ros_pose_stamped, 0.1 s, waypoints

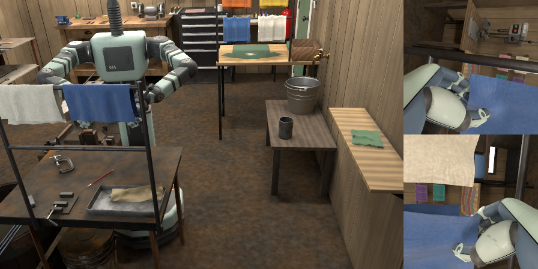R 717 -39 1202, 80 39 45, 60 -51 -61, 22, tips 13 23 104, 17 58 105, 3 58 105, -10 55 103. L 743 124 1204, 78 -39 50, -63 -38 68, 21, tips 13 -23 104, 18 -56 105, 4 -57 105, -10 -56 102. Base. Camera 1901 328 1724, -88 4 -47, 7 100 -4
right_pose: {position: {x: 0.7172, y: -0.0390, z: 1.2017}, orientation: {x: -0.517, y: 0.078, z: -0.700, w: 0.487}}
right_gripper: {position: 0.0219}
right_thumb: {thumb_x: 0.0128, thumb_y: 0.0232, thumb_z: 0.1043}
right_index: {index_x: 0.0172, index_y: 0.0575, index_z: 0.1052}
right_middle: {middle_x: 0.0033, middle_y: 0.0580, middle_z: 0.1049}
right_ring: {ring_x: -0.0103, ring_y: 0.0554, ring_z: 0.1026}
left_pose: {position: {x: 0.7427, y: 0.1239, z: 1.2040}, orientation: {x: 0.490, y: 0.109, z: 0.671, w: 0.547}}
left_gripper: {position: 0.0210}
left_thumb: {thumb_x: 0.0129, thumb_y: -0.0231, thumb_z: 0.1044}
left_index: {index_x: 0.0176, index_y: -0.0562, index_z: 0.1052}
left_middle: {middle_x: 0.0038, middle_y: -0.0572, middle_z: 0.1053}
left_ring: {ring_x: -0.0103, ring_y: -0.0559, ring_z: 0.1021}
base: {forward: 0.0000, left: 0.0000, turn_left: 0.000}

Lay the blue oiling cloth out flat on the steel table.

right_pose: {position: {x: 0.7190, y: -0.0398, z: 1.1997}, orientation: {x: -0.517, y: 0.076, z: -0.697, w: 0.491}}
right_gripper: {position: 0.0147}
right_thumb: {thumb_x: 0.0128, thumb_y: 0.0265, thumb_z: 0.1042}
right_index: {index_x: 0.0172, index_y: 0.0527, index_z: 0.1052}
right_middle: {middle_x: 0.0033, middle_y: 0.0545, middle_z: 0.1049}
right_ring: {ring_x: -0.0103, ring_y: 0.0519, ring_z: 0.1026}
left_pose: {position: {x: 0.7449, y: 0.1253, z: 1.2020}, orientation: {x: 0.492, y: 0.104, z: 0.670, w: 0.546}}
left_gripper: {position: 0.0178}
left_thumb: {thumb_x: 0.0130, thumb_y: -0.0252, thumb_z: 0.1042}
left_index: {index_x: 0.0176, index_y: -0.0538, index_z: 0.1046}
left_middle: {middle_x: 0.0038, middle_y: -0.0540, middle_z: 0.1052}
left_ring: {ring_x: -0.0103, ring_y: -0.0531, ring_z: 0.1021}
base: {forward: -0.0003, left: 0.0005, turn_left: 0.000}
